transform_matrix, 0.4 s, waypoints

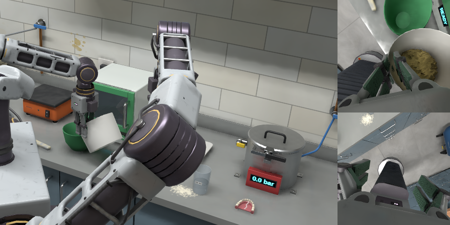R 426 64 402, 0 0 -100, 0 -100 0, 112. L 323 573 143, -1 3 -100, 86 51 1, 11. Camera 20 -925 929, 35 84 -42, 93 -35 8
right matrix: 1.000 0.001 -0.002 0.426 0.001 -1.000 -0.002 0.064 -0.002 0.002 -1.000 0.402; gripper: 0.112
left matrix: -0.507 0.862 -0.012 0.323 0.861 0.507 0.032 0.573 0.033 0.006 -0.999 0.143; gripper: 0.011

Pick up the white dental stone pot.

right matrix: 1.000 0.000 -0.001 0.425 0.000 -1.000 -0.001 0.064 -0.001 0.001 -1.000 0.402
left matrix: -0.484 0.848 0.216 0.309 0.782 0.530 -0.328 0.604 -0.393 0.010 -0.920 0.160; gripper: 0.000
